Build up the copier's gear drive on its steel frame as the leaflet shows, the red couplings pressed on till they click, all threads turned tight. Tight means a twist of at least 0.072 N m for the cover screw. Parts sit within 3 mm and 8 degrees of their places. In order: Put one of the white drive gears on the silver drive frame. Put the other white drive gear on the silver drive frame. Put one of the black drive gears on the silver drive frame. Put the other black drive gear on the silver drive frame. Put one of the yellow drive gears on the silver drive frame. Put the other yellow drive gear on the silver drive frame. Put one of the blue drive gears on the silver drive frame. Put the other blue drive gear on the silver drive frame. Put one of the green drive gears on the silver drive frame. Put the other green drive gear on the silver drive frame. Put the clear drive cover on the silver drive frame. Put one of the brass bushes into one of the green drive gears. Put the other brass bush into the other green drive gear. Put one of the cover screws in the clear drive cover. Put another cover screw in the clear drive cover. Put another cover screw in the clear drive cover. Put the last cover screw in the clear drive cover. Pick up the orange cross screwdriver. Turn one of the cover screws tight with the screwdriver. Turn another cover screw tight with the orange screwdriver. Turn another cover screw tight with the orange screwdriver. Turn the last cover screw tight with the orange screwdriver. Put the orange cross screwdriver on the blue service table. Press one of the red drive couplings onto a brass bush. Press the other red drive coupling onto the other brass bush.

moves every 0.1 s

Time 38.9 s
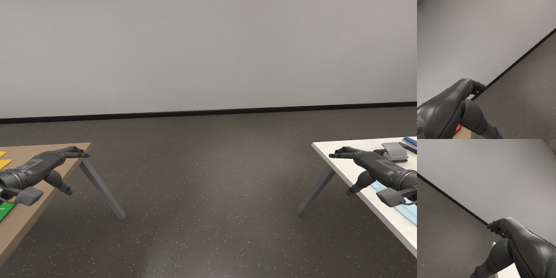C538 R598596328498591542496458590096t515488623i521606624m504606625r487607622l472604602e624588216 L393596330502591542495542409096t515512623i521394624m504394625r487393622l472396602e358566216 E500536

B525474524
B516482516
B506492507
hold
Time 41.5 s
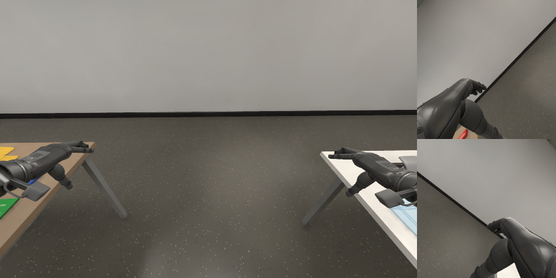C538 R598596329498590543496457590096t515488623i521606624m504606625r487607622l472604602e625588217 L395592333494591542483540410096t515512623i521394624m504394625r487393622l472396602e358560222 E500536

L512495508499505505500e499492514
L514493509500505505500e499493514
Re501500500 L516494509500505504500e499493516
L518496509500506503500e500495517
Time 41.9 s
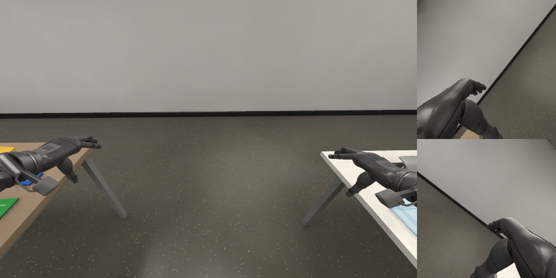C538 R598596328498591542496457590096t515488623i521606624m504606625r487607622l472604602e625588216 L401589336491590542474538411096t515512623i521394624m504394625r487393622l472396602e357556228 E500536

Re499504501 L520497509500507503500e499498517
L520495509501506502500e501501518
L522498508500506501500e500505518
L522499508500506500500
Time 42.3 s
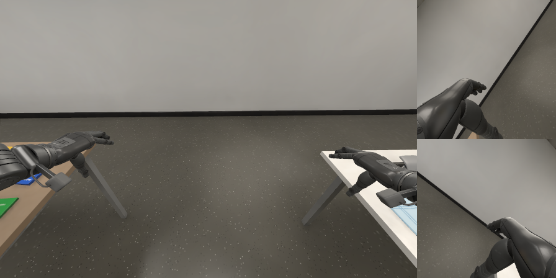C538 R598596328498591542496458590096t515488623i521606624m504606625r487607622l472604602e625588216 L409588339492590543465537414096t515512623i521394624m504394625r487393622l472396602e357556236 E500536

L522499507501506499500
L521500506501505498500e501507514
L519500505500505498500e502508512
L517501504500504497500e502508510
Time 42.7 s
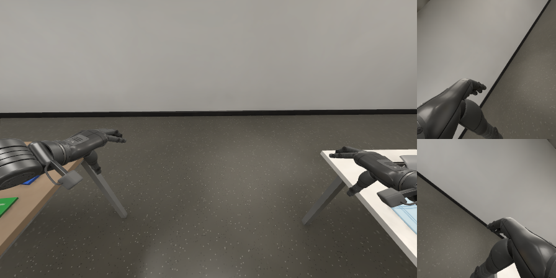C538 R598595328498591542496458590096t515488623i521606624m504606625r487607622l472604602e625588216 L418587341497590544459539417096t515512623i521394624m504394625r487393622l472396602e357558242 E500536

Re500500499 L514501503500503496500e502523508
L510501502501502495500e503529505
L507503501500501494500e503535502
L502505501500499493500e504536499
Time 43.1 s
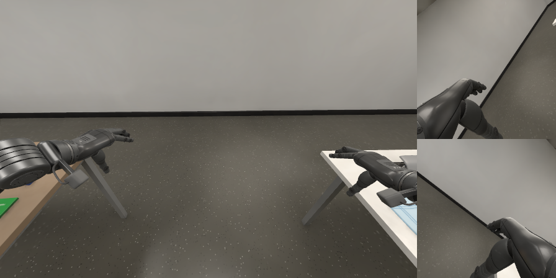C538 R598595328498590543496457590096t515488623i521606624m504606625r487607622l472604602e624588216 L423587342502590544458541419096t515512623i521394624m504394625r487393622l472396602e358565245 E500536

L497505500500497492500e504534494
L493504499500496493500e504526492
L491503498500496495500e503522490
L488504497500496496500e504520488
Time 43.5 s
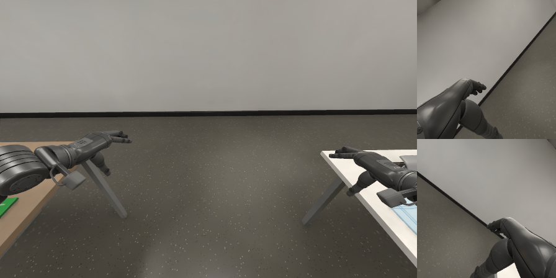C538 R598595328498591542496458590096t515488623i521606624m504606625r487607622l472604602e625588216 L422589341509589544466545417096t515512623i521394624m504394625r487393622l472396602e359576242 E500536

L484505496499495496500e504518486
L481505496499494496500e504516484
L480505495499494497500e504514484
L479505494499494498500e503511482
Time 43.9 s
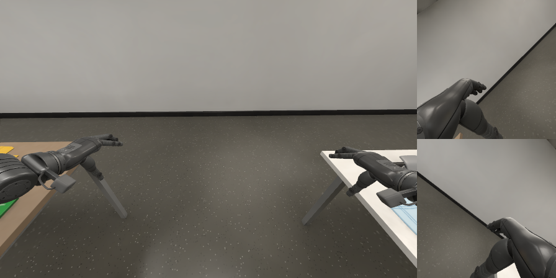C538 R598596328498591542496457590096t515488623i521606624m504606625r487607622l472604602e625588216 L414591339511589544475546415096t515512623i521394624m504394625r487393622l472396602e361584236 E500536

L478506493499493498500e503509481
L478505492499493499500e503508481
L478505492499493499500e503506482
L478504492498494500500e503504484
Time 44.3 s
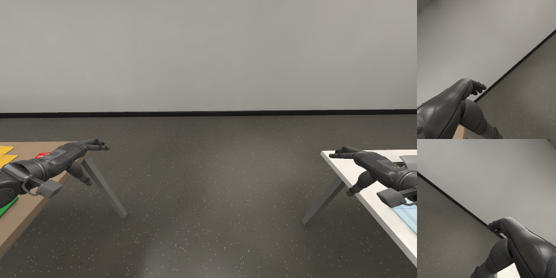C538 R598595328498591542496458590096t515488623i521606624m504606625r487607622l472604602e625588216 L405593336508589544484545412096t515512623i521394624m504394625r487393622l472396602e362587228 E500536

L480504492498494500500e503503485
L481503492499494500500e503502485
L483504493499495500500e503502487
L485502494499496501500e502500489
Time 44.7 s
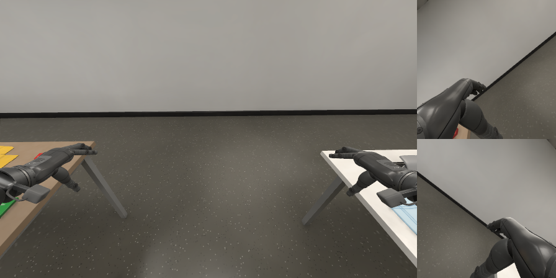C538 R598595328498591542496458590096t515488623i521606624m504606625r487607622l472604602e625588216 L397595332505590543491544410096t515512623i521394624m504394625r487393622l472396602e364588222 E500536

L488502495499497501500e502499492
L491502496499497501500e501499493
L494501498
L497500499
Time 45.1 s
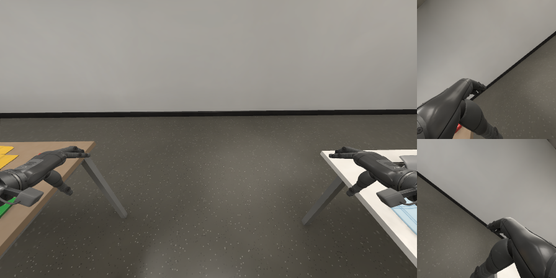C538 R598595328498591542496458590096t515488623i521606624m504606625r487607622l472604602e625588217 L393596330503590543494543410096t515512623i521394624m504394625r487393622l472396602e364588219 E500536

hold
L499500501
hold
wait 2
B502500500
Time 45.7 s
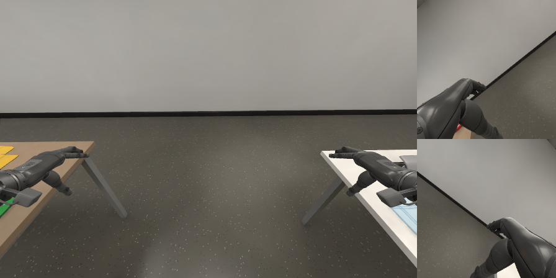C538 R598595328498591542496458590096t515488623i521606624m504606625r487607622l472604602e625588217 L393596330503590543494543410096t515512623i521394624m504394625r487393622l472396602e364588218 E500536

B506500500
B512500501
B519500501
B526500502
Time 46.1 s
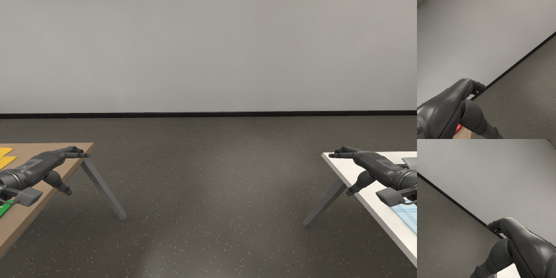C538 R598595329498590543496457590096t515488623i521606624m504606625r487607622l472604602e625588218 L393596331503590543494543410096t515512623i521394624m504394625r487393622l472396602e364588220 E500536

B532500502
B538500502
B543500502
B548500503
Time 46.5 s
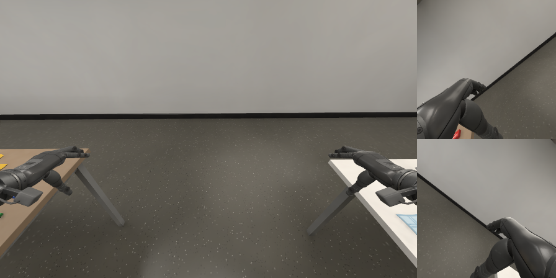C538 R598595329498590543496457590096t515488623i521606624m504606625r487607622l472604602e625588218 L393596330503590543494543410096t515512623i521394624m504394625r487393622l472396602e364588219 E500536

B553500503
B557500503
B562500503
B564500504
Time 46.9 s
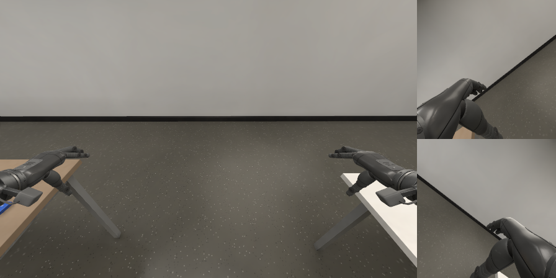C538 R598595329498590543496457590096t515488623i521606624m504606625r487607622l472604602e625588218 L393596330503590543494543410096t515512623i521394624m504394625r487393622l472396602e364588219 E500536

B567500504
B569500504
B571500504
B573500504
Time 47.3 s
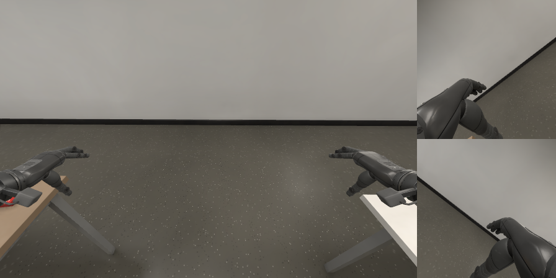C538 R598595329498590543496457590096t515488623i521606624m504606625r487607622l472604602e625588217 L393596330503590543494543410096t515512623i521394624m504394625r487393622l472396602e364588219 E500536

B572500504
B573500504
B571500505
B572500505
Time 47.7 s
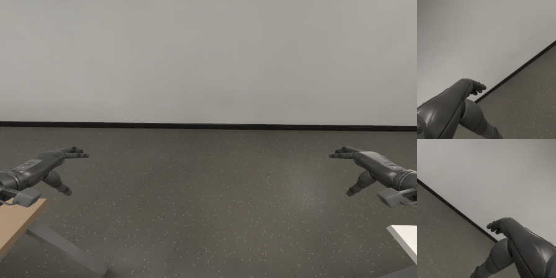C538 R598595328498591542496457590096t515488623i521606624m504606625r487607622l472604602e625588217 L393596330503590543494543410096t515512623i521394624m504394625r487393622l472396602e364588218 E500536

B569500504
B566500503
B563500503
B561500504
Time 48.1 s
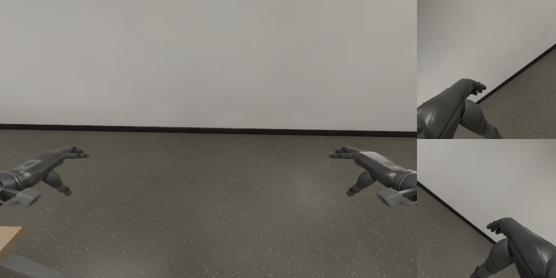C538 R598595328498591542496458590096t515488623i521606624m504606625r487607622l472604602e625588216 L393596330503591542494543410096t515512623i521394624m504394625r487393622l472396602e364588218 E500536

B556500504
B552500503
B547500502
B542500502
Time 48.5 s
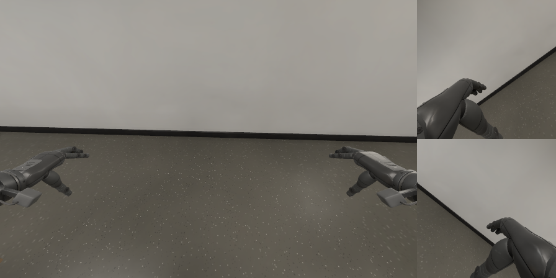C538 R598596328498591542496458591096t515488623i521606624m504606625r487607622l472604602e625588216 L393596330503591542494542410096t515512623i521394624m504394625r487393622l472396602e364588218 E500536

B536500502
B531500502
B524500502
B518500501
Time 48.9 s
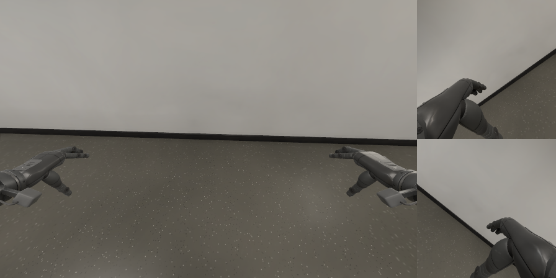C538 R598596328498591542496458591096t515488623i521606624m504606625r487607622l472604602e625588216 L393596329503591542494542410096t515512623i521394624m504394625r487393622l472396602e364588217 E500536

B511500500
hold
B502500502
B505500505
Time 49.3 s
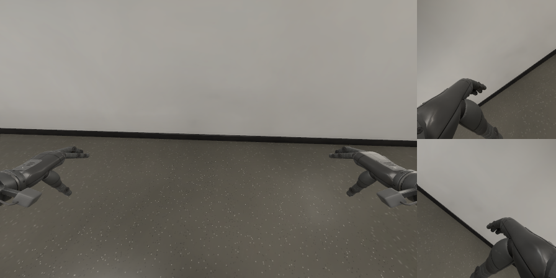C538 R598595328498591542496458590096t515488623i521606624m504606625r487607622l472604602e625588216 L393596330503591542494543410096t515512623i521394624m504394625r487393622l472396602e364588218 E500536

B510499508
B515499511
B520499514
B524500518
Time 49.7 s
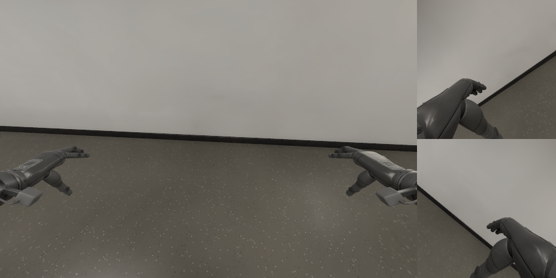C538 R598595329498591542496457590096t515488623i521606624m504606625r487607622l472604602e625588218 L393596330502590543494543410096t515512623i521394624m504394625r487393622l472396602e364588219 E500536

B528500521
B532499524
B535499527
B538499530
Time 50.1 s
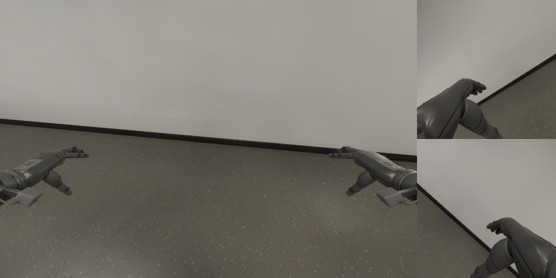C538 R598595329498591542496457590096t515488623i521606624m504606625r487607622l472604602e625588217 L393596330503590543494543410096t515512623i521394624m504394625r487393622l472396602e364588219 E500536

B543500533
B546500535
B550500538
B553500541
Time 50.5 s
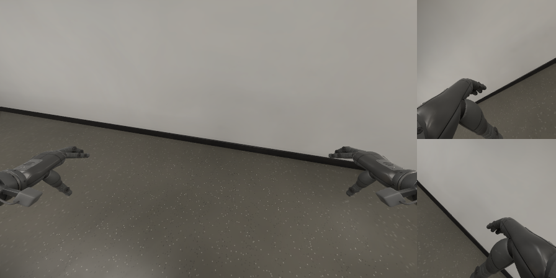C538 R598595329498591542496457590096t515488623i521606624m504606625r487607622l472604602e625588217 L393596330503590543494543410096t515512623i521394624m504394625r487393622l472396602e364588219 E500536

B556500543
B558500545
B562500547
B565500549
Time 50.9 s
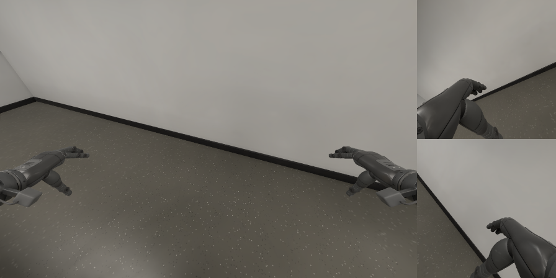C538 R598595329498590543496457590096t515488623i521606624m504606625r487607622l472604602e624588218 L393595330502590543494543410096t515512623i521394624m504394625r487393622l472396602e364588219 E500536

B566500550
B569500553
B570500554
B570501554
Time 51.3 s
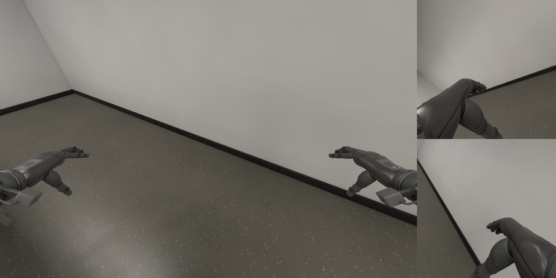C538 R598596328498591542496458591096t515488623i521606624m504606625r487607622l472604602e624588216 L393596330502591542494543410096t515512623i521394624m504394625r487393622l472396602e364588218 E500536

B573501556
B573501556
B574501557
B576501558
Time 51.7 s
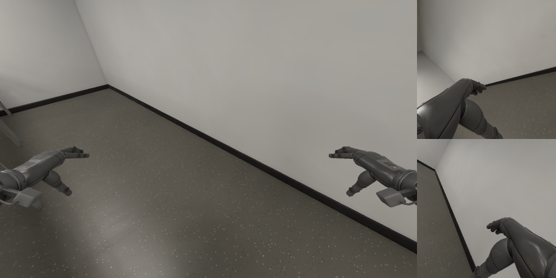C538 R598595329498590543496457590096t515488623i521606624m504606625r487607622l472604602e624588217 L393595330502590543494543410096t515512623i521394624m504394625r487393622l472396602e364588219 E500536

B575500557
B576500558
B575501557
B574501557
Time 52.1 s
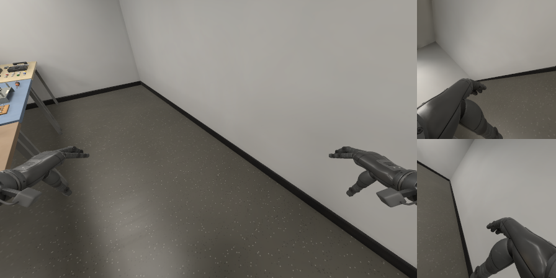C538 R598596328498591542496458590096t515488623i521606624m504606625r487607622l472604602e624588217 L393595330502590543494543410096t515512623i521394624m504394625r487393622l472396602e364588218 E500536

B573501556
B572501556
B571501554
B569500553
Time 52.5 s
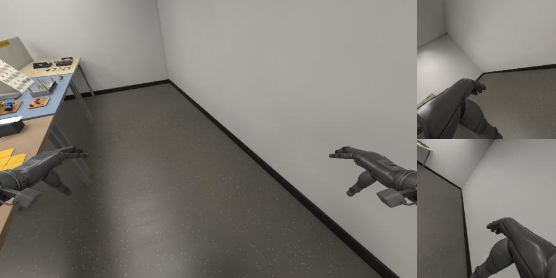C538 R598596328498591542496458590096t515488623i521606624m504606625r487607622l472604602e624588216 L393596330502590542494543410096t515512623i521394624m504394625r487393622l472396602e364588218 E500536

B568500552
B566500551
B565500549
B562500548
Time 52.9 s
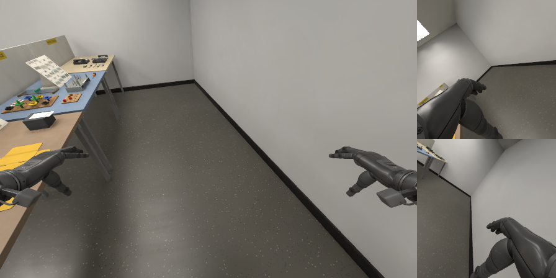C538 R598595328498591542496458590096t515488623i521606624m504606625r487607622l472604602e624588217 L393596330502590543494543410096t515512623i521394624m504394625r487393622l472396602e364588218 E500536

B559500545
B557500543
B552500540
B549500538
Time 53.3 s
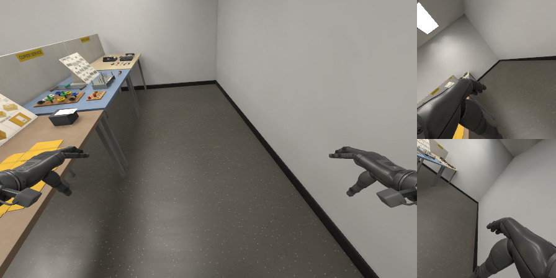C538 R598596328498591542496458591096t515488623i521606624m504606625r487607622l472604602e624588216 L393596330502591542494542410096t515512623i521394624m504394625r487393622l472396602e364588218 E500536

B546500536
B543500533
B539499529
B536499527
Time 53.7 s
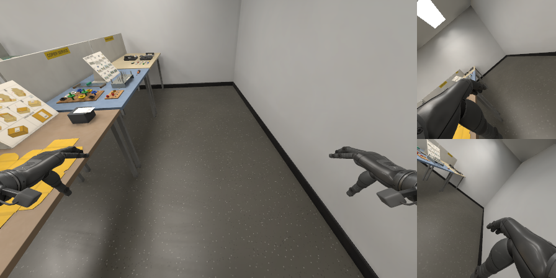C538 R598596328498591542496458591096t515488623i521606624m504606625r487607622l472604602e625588216 L393596330503591542494542410096t515512623i521394624m504394625r487393622l472396602e364588218 E500536

B532499524
B527500521
B522500517
B519499515
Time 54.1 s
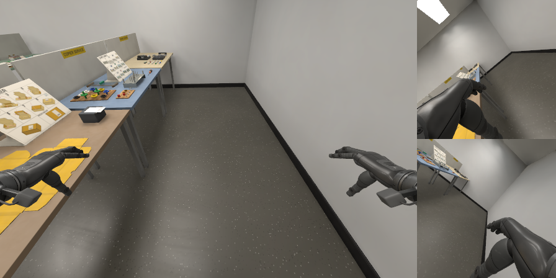C538 R598596328498591542496458591096t515488623i521606624m504606625r487607622l472604602e624588216 L393596330503591542494542410096t515512623i521394624m504394625r487393622l472396602e364588218 E500536

B514499511
B510500508
B506500504
hold
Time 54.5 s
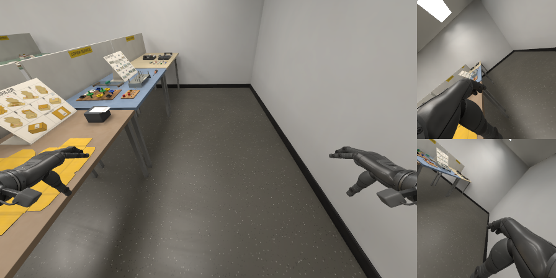C538 R598596328498591542496458591096t515488623i521606624m504606625r487607622l472604602e624588216 L393596330503591542494542410096t515512623i521394624m504394625r487393622l472396602e364588218 E500536

hold
hold
hold
hold
